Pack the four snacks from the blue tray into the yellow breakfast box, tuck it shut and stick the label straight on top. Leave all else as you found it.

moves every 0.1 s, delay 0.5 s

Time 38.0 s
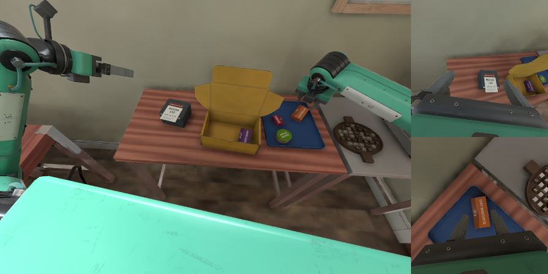C554 R605614377528590533576500434050e643568283 L435568362544561566588487454110e360601286

R502529503
R501526501
R501520500
R500510499
R500503499
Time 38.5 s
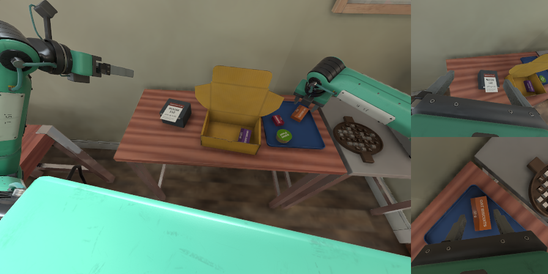C554 R605620379528590532576500434062e642569284 L435568362544561566588487454110e360601286

hold
hold
R500499499500500500495
hold
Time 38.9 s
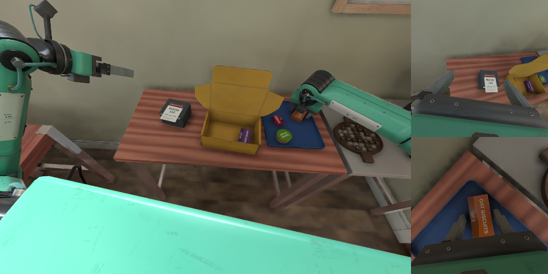C554 R606630379528590532575500434062e641574284 L435568362544561566588487454110e360601286

R500499499500500500495
R500499500500500500495
R500499500500500500495
R500499499500500500495
R500499499500500500495
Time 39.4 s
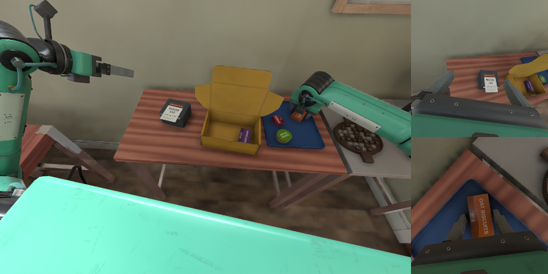C554 R606631379528590532576500434056e641575284 L435568362544561566588487454110e360601286

R500499499500500500495
hold
R500500499500500500495
hold
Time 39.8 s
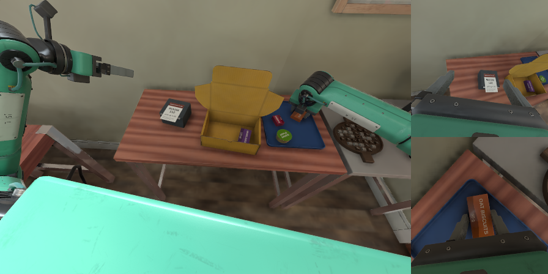C554 R605631379528590532576500434046e641575284 L435568362544561566588487454110e360601286

hold
R501493499
R501481499500500500505
R497470495500497501500
R491466486500492500500
R486471479500487500500
R482483474500483500500e513489484
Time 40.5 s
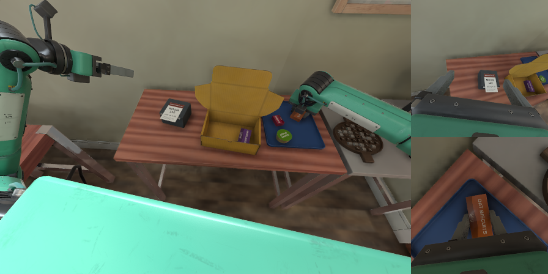C554 R605630379528590532575500434043e641575284 L435568362544561566588487454110e360601286

R482491472500482500500e513492482
R481493471500481501500
R480493470499481501500
R480493470499481500500
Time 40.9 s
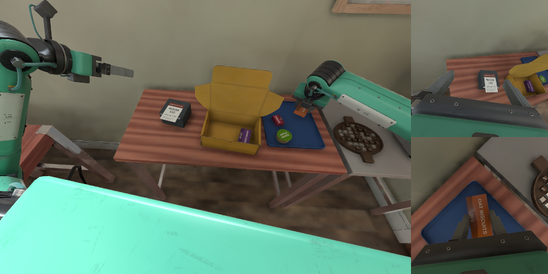C554 R603618376526590535581500441043e643571282 L435568361544561566588487454110e360601286

R480493471500481500500
R481493471500482501500
R480493470500482501500
R480493471500481500500
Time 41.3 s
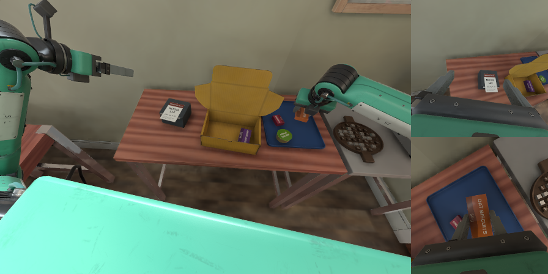C554 R595614364515590540594500465043e649567274 L435567362544561566588487454110e360601286

R480493472499481500500
R479494475499482500500
R477494478500482501500e501496496
R475495482500481501500e500496500
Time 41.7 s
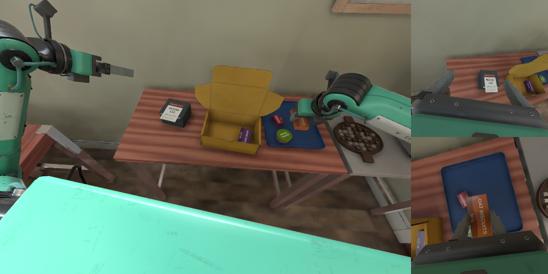C554 R586611351504590543600500491043e653566267 L435567362544561566588487454110e360601286

R474495486500481500500e498498506
R472496490500481500500e495500512
R470497494500481500500
R469497498500482500500
